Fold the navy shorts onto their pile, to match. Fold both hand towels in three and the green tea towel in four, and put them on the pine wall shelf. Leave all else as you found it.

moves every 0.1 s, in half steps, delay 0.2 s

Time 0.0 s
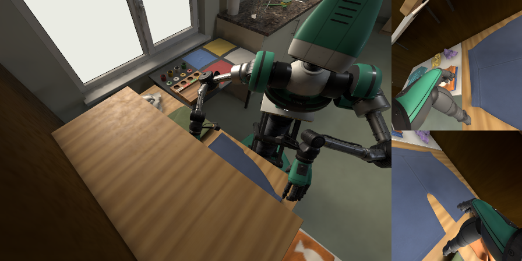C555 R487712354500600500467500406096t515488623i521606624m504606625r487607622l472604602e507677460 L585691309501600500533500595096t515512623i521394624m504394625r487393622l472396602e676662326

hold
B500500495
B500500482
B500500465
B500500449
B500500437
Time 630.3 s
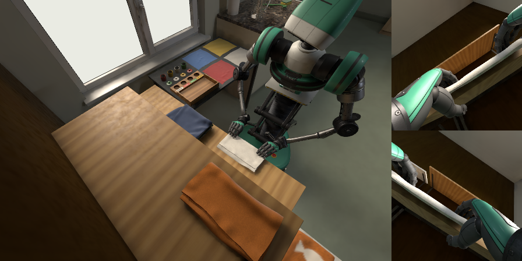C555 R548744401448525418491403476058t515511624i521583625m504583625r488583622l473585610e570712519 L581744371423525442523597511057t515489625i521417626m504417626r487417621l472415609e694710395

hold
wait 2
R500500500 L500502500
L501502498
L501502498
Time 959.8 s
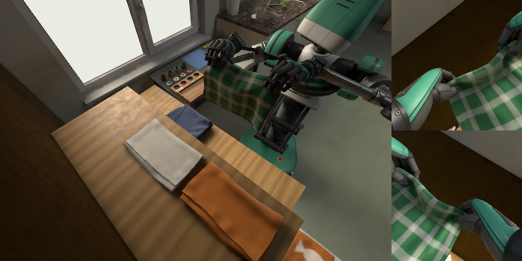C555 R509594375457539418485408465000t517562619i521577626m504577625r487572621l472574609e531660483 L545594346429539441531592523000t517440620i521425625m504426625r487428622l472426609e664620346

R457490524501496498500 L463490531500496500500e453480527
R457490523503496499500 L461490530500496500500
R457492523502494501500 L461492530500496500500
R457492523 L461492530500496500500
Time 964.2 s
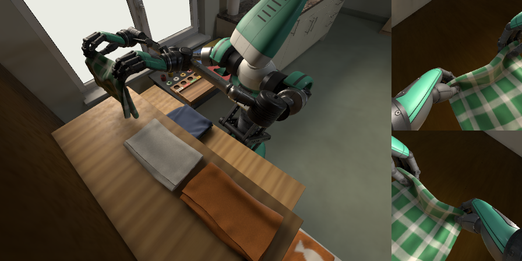C555 R403591391452540422481408464000t517562619i521577626m504576625r487572621l472574609e459653490 L437590359426540446534592522000t517440620i521425625m504426625r487428622l472426609e552614345

hold
hold
hold
hold
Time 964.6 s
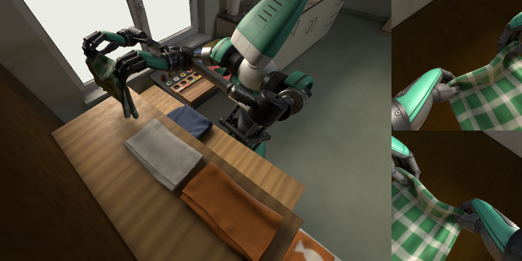C555 R404590391452540422481408465000t517562619i521577626m504576625r487572621l472574609e459653490 L438590359426540446534592522000t517440620i521425625m504426625r487428622l472426609e552614345

hold
hold
hold
hold
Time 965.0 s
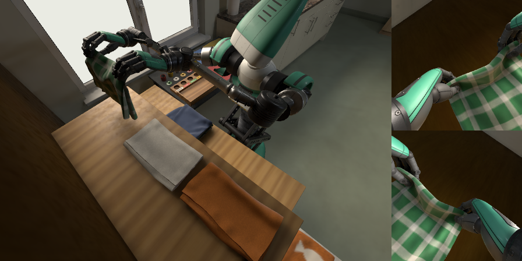C555 R404590391452540422481408464000t517562619i521577626m504576625r487572621l472574609e459653490 L438590359426540446534592522000t517440620i521425625m504426625r487428622l472426609e552614345

hold
hold
hold
hold
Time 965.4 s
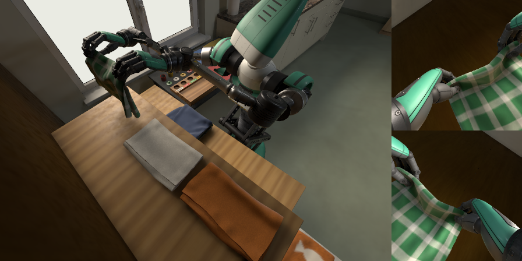C555 R404590391452540422481408464000t517562619i521577626m504576625r487572621l472574609e459653490 L438590359426540446534592522000t517440620i521425625m504426625r487428622l472426609e552614345

hold
hold
hold
R497500497 L497500497
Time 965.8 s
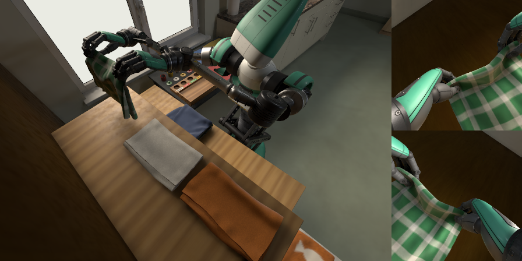C555 R404590391452540422481408464000t517562619i521577626m504576625r487572621l472574609e459653490 L438590359426540446534592522000t517440620i521425625m504426625r487428622l472426609e552614345

R492500493 L492500493
R484500485501500498500 L484502485501500498500
R480500480 L477502481
R475502476503500499500 L472504477503500499500
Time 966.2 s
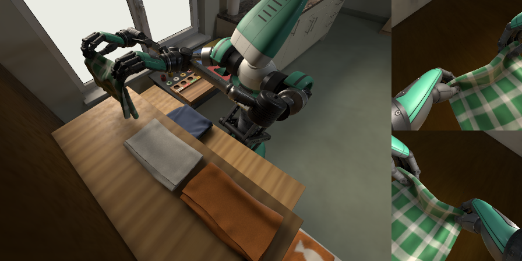C555 R402591389452541422481409464000t517562619i521577626m504576625r487572621l472574609e459653489 L436590357427541446534591522000t517440620i521425625m504426625r487428622l472426609e551614345

R471504474503500499500 L471504474503500497500
R469504474503500497500 L472506472
R470506472 L472506472503500499500
R472506472501502498500 L472508472503500499500e489504511
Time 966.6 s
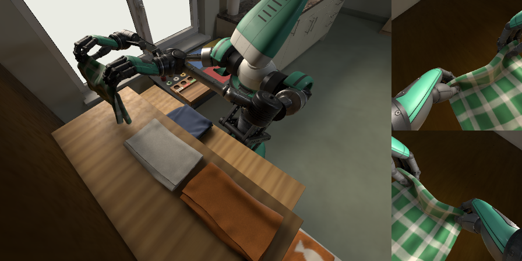C555 R396592384453543423480410462000t517562619i521577626m504576625r487572621l472574609e457651482 L430591353427543446536590524000t517440620i521425625m504426625r487428622l472426609e548616347

R472508472501502498500 L472506472503500499500e489504513
R471506474503500499500 L471506474503502499500e489504513
R472508472503500499500 L472510472503500497500
R472508472 L473510471
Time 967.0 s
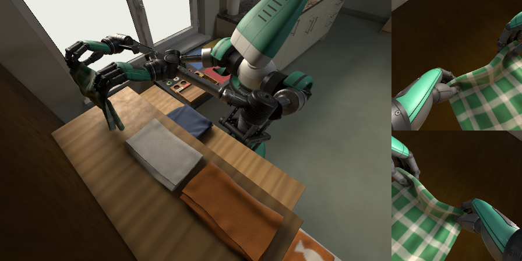C555 R391593378454545424478411461000t517562619i521577626m504576625r487572621l472574609e457649475 L424593347428545447537589525000t517440620i521425625m504426625r487428622l472426609e546617350

R473510471501502496500 L474510471501500498500
R473510471503500497500r500499500 L474510471503500499500
R474510471503500497500 L474510471503500497500
R474512473 L474514471503500497500
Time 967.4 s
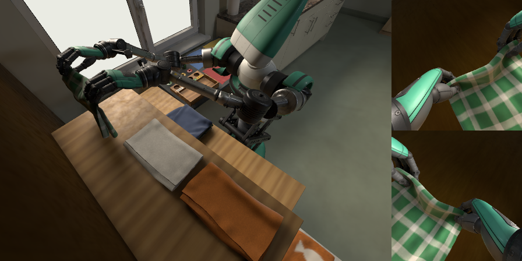C555 R384596371455548425476412459000t517562619i521577626m504576625r487572621l472574609e457646467 L418596340429548448539588528000t517440620i521425625m504426625r487428622l472426609e543619353

R476512474501502498500 L476514474
R478512475503502497500 L479514477503500499500
R481510478 L482510478503500499500
R485508484 L487508484
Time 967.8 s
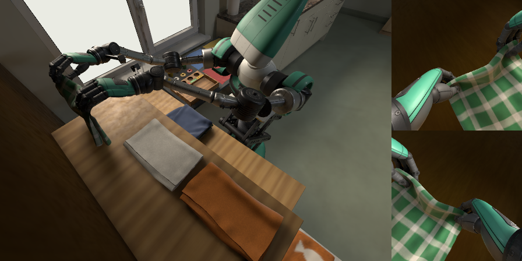C555 R380599367455549426475413458000t517562619i521577626m504576625r487572621l472574609e459643460 L414599335430550449541587529000t517440620i521425625m504426625r487428622l472426609e539621358

R489506489500500500500 L489506489
L496502494500500500500
hold
hold
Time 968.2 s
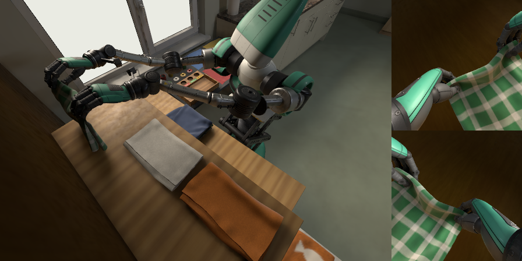C555 R377600364456550426474414457000t517562619i521577626m504576625r487572621l472574609e460641456 L411600333430551450541586529000t517440620i521425625m504426625r487428622l472426609e537622362

L502498501500500500500
R500500500
R500500500
hold
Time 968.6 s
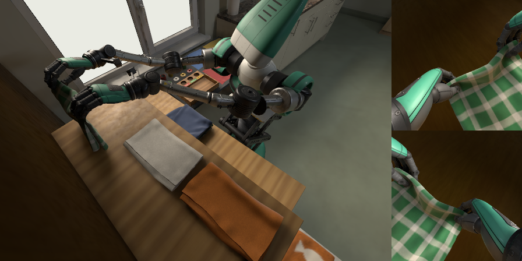C555 R377600364455550426474414457000t517562619i521577626m504576625r487572621l472574609e460641456 L411600333430551450541586530000t517440620i521425625m504426625r487428622l472426609e537622362

hold
hold
hold
hold
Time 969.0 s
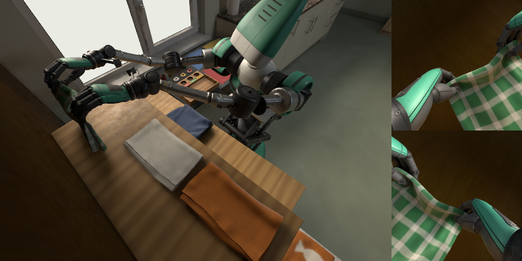C555 R377600364455550426474414457000t517562619i521577626m504576625r487572621l472574609e460641456 L411600333430551450541586530000t517440620i521425625m504426625r487428622l472426609e537622362

hold
hold
hold
hold
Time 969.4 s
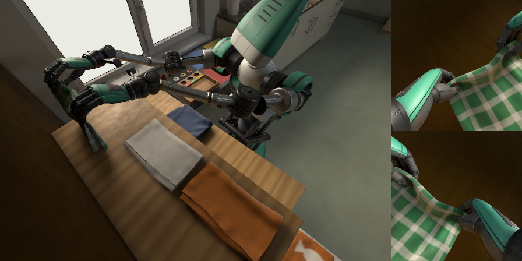C555 R377600364455550426474414457000t517562619i521577626m504576625r487572621l472574609e460641456 L411600333430551450541586530000t517440620i521425625m504426625r487428622l472426609e537622362

hold
hold
hold
hold
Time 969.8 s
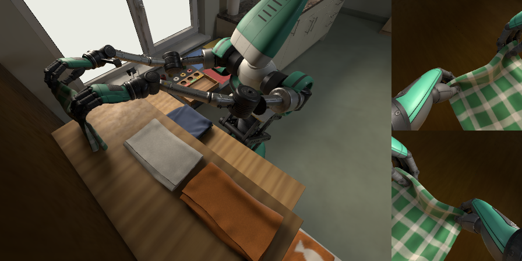C555 R377600364455550426474414457000t517562619i521577626m504576625r487572621l472574609e460641456 L411600333430551450541586530000t517440620i521425625m504426625r487428622l472426609e537622362

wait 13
R502502501 L500502500
R502506501 L500506500
R501510503501500498500 L502510501
R503512503 L503512503
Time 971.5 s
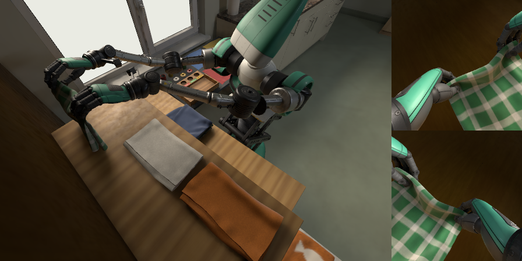C555 R377601364455550426474414457000t517562619i521577626m504576625r487572621l472574609e459641456 L411601333430551450541586529000t517440620i521425625m504426625r487428622l472426609e537622362

R506512507 L506514507
R510512508 L508512507
R510512512 L511510511
R514510514502500501500 L512510513e512496479
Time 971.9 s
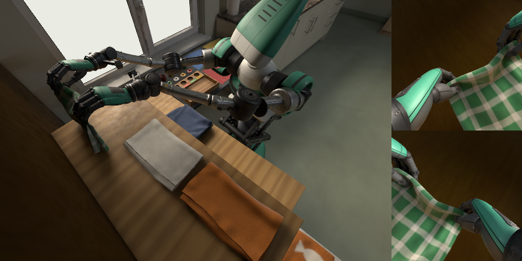C555 R378603365456551426473414457000t517562619i521577626m504576625r487572621l472574609e459644459 L412603333430551450541586529000t517440620i521425625m504426625r487428622l472426609e538624358

R513510516 L514510514
R516508515 L515508516
R514514514 L516514515
R515512512 L512510513
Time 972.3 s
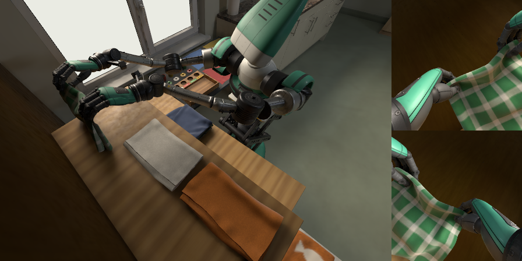C555 R381606368455551427474414456000t517562619i521577626m504576625r487572621l472574609e458648464 L415606336430550450541586529000t517440620i521425625m504426625r487428622l472426609e541623354

R512510513 L511510511501500498500
R514510514501500498500 L512510513
R513508516 L514510514
R514510514 L514510514
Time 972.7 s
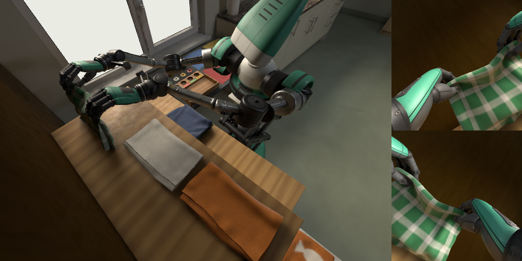C555 R383608371455551427473414456000t517562619i521577626m504576625r487572621l472574609e458651469 L417608339430551450542586530000t517440620i521425625m504426625r487428622l472426609e542624351

R513510511 L512510513503500499500
R513510511503500499500 L513510511
R510510512 L510510512e507494492
R511508511e498506523 L510508512e507494494
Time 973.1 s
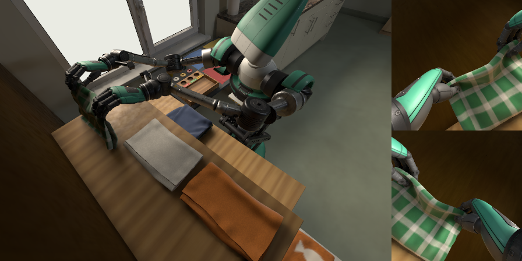C555 R386610373456552427473414456000t517562619i521577626m504576625r487572621l472574609e458654473 L419610341430552450542586530000t517440620i521425625m504426625r487428622l472426609e544625348

R508508507 L507504509
R506498507 L504500506
hold
hold
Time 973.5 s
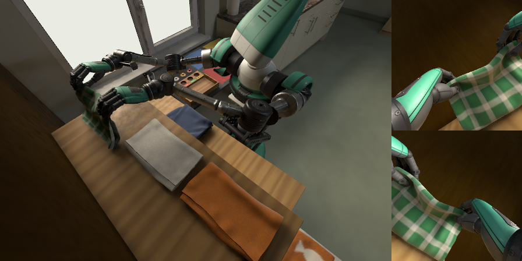C555 R387612375456552427472415455000t517562619i521577626m504576625r487572621l472574609e457655476 L421612343430552450542586531000t517440620i521425625m504426625r487428622l472426609e545624347

L502500501
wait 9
R503502503 L504500501
R504504506 L505502504501500498500
R507506509 L508506507
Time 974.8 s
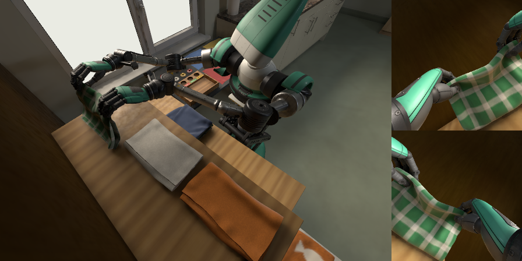C555 R387612375456553427472415455000t517562619i521577626m504576625r487572621l472574609e458655477 L421612344431552450542585531000t517440620i521425625m504426625r487428622l472426609e545624347

R512506509501498498500 L509508510
R515510512 L513510511
R514512514503500499500 L514510514503500499500
R514514514 L514512514
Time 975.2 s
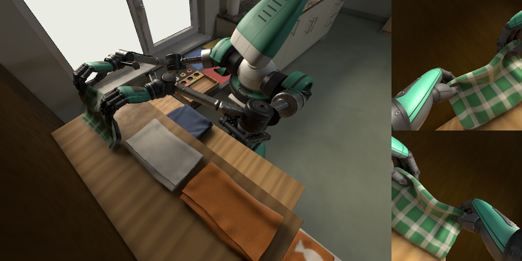C555 R389614377457553427472415455000t517562619i521577626m504576625r487572621l472574609e458656480 L423614346431553450543585531000t517440620i521425625m504426625r487428622l472426609e546625346

R514512514 L514512514
R514514514 L514514514501500498500
R514512514501498498500 L514514514501500496500
R514514514 L514514514
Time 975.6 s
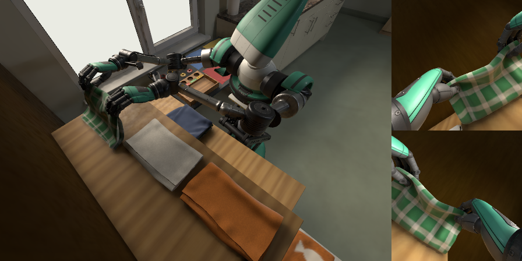C555 R392616379457554428472416454000t517562619i521577626m504576625r487572621l472574609e459658484 L426616348431554451543584532000t517440620i521425625m504426625r487428622l472426609e547626344

R514512514503500499500 L514514514
R514514514503500499500 L514514514503500499500
R514512514503500497500 L512512513503500497500
R514514514 L512512513
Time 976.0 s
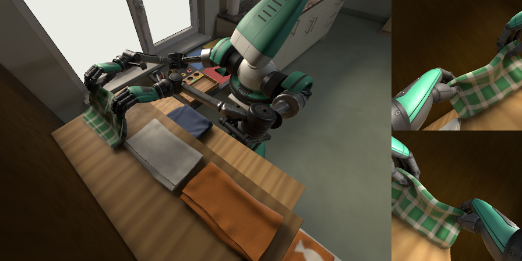C555 R394619382457555428471416453000t517562619i521577626m504576625r487572621l472574609e460660489 L428619351432555451544584532000t517440620i521425625m504426625r487428622l472426609e548627343

R514512514503500499500 L513514516501500496500e506496496
R514514514503500499500 L514514514503500497500
R514514514503500497500 L514512514
R514514514 L512514513503500499500
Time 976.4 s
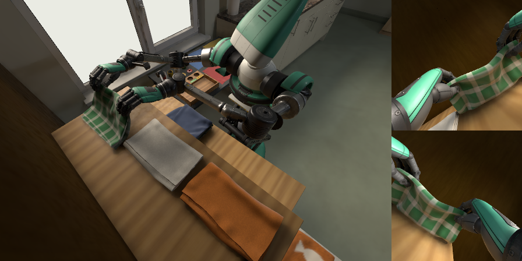C555 R397623386458557429470418452000t517562619i521577626m504576625r487572621l472574609e461661493 L431623354433557453546582534000t517440620i521425625m504426625r487428622l472426609e548626342

R512514513503498497500 L512514513
R512514513 L512514513503500497500
R515514512503500497500 L514514514
R515516512 L514514514503500497500
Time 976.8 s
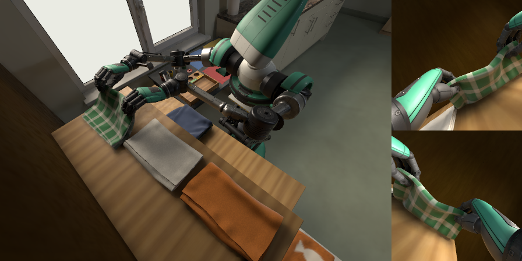C555 R399625388459559430469419451000t517562619i521577626m504576625r487572621l472574609e462661498 L433625356433558454547581535000t517440620i521425625m504426625r487428622l472426609e549628341

R514514514503500499500 L512514513
R512514513503500499500 L512514513
R512514513503500497500 L511516515501500496500
R511514511 L512514513
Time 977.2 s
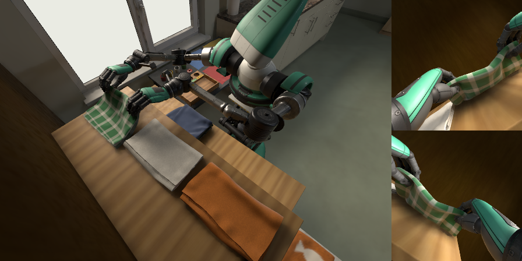C555 R402629391460560431468420449000t517562619i521577626m504576625r487572621l472574609e464661502 L436628359434560455548580537000t517440620i521425625m504426625r487428622l472426609e549629340

R511510511 L509512510
R508508507501500498500 L508508507503500499500e503496499
R506506507 L505506504
hold
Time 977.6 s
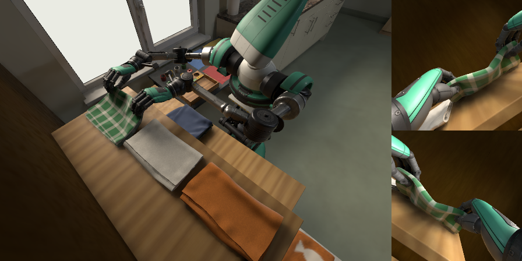C555 R404631393460561432467421449000t517562619i521577626m504576625r487572621l472574609e465660506 L438631362435562455549579537000t517440620i521425625m504426625r487428622l472426609e549629340

hold
hold
L502498501
hold
hold
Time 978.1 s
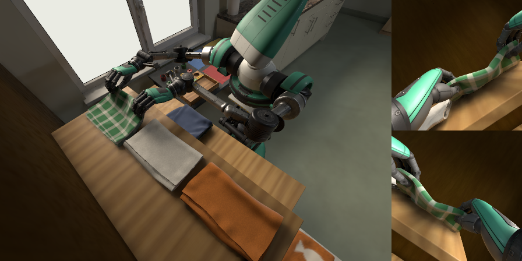C555 R405632394461562432466421448000t517562619i521577626m504576625r487572621l472574609e466660506 L439632362436562456550578538000t517440620i521425625m504426625r487428622l472426609e549629340

hold
Rt501509494 Lt501489494
Rt500498500i500488498m500493499r500499500l500499500 L500500500t500501499i500510499m500506499r500501500l500501500
Rt498477505i500490499r500498500l500498500 Lt499521504i500508500m500506500r500503500l500503500
Rt499471505i500493500m500493500r500498500l500497500 Lt498532504i500506500
Rt498469503i500496500r500498500 Lt498532503i500503500
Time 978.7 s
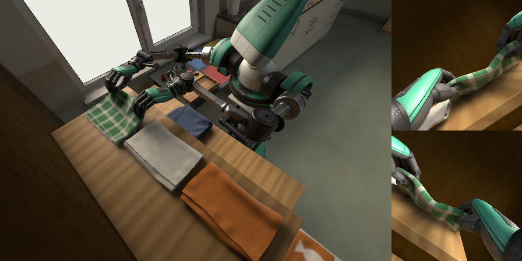C555 R405632394461562432466421448002t517556621i521572625m504573625r487571621l472573609e466660506 L439632362436562456550578538002t517445621i521429625m504428625r487429622l472427609e549629340

Rt499479501 Lr500501500
Rt499490500 Lt500508500
hold
Lt500499500
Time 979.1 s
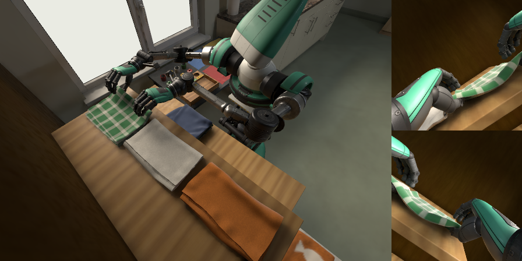C555 R405632394461562432466421448027t515526624i521568625m504568625r488569621l472571609e466660506 L439632362436562456550578538029t515475624i521432625m504431625r487431622l472429609e549629340

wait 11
R503500503 L503500503
R507500505503500499500 L506500507
R509500510503500497500 L509500510503500499500
R512498513503498497500 L513500511503500497500
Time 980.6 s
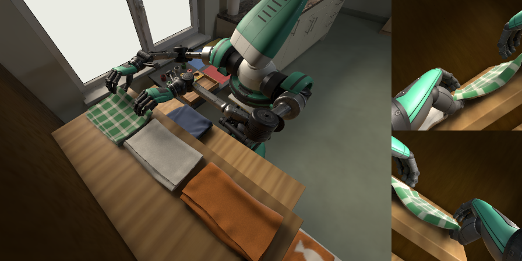C555 R405632394461562432466422448028t515525624i521568625m504568625r488569621l472571609e466660507 L439632363435562456550578538029t515475624i521432625m504431625r487431622l472429609e549629340

R515500516503498497500 L516500515503500497500
R519500518503500497500 L516500519503500497500
R519498518503500497500 L518498520503500497500
R519498518505500498500 L518498520503500497500
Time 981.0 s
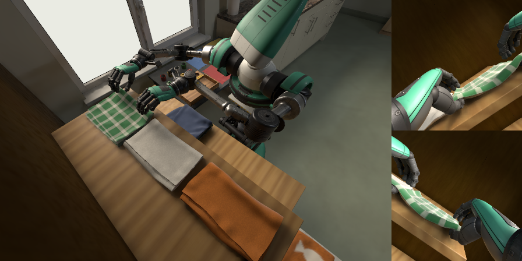C555 R408632397463564433464424446028t515525624i521568625m504568625r488569621l472571609e468658511 L442632366437564457551576540029t515475624i521432625m504431625r487431622l472429609e549629340

R517496517503500497500 L518496520503500497500
R519496518503500497500 L517496517503498497500
R519494518504500495500 L516494519504500495500e500484506
R518492520507500494500 L518492520505500493500e500484506
